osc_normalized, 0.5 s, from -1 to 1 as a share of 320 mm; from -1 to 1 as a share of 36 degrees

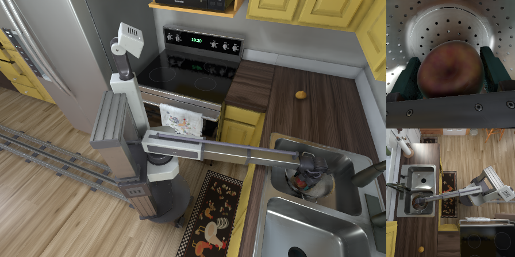R 838 -254 56, 0 0 -100, 16 -99 0, 74. Base. Camera 164 -630 1057, 9 65 -76, 99 -14 -1

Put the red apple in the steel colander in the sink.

[0.000, 0.000, 0.000, 0.000, 0.000, 0.000, -0.91, 0.000, 0.000, 0.000]
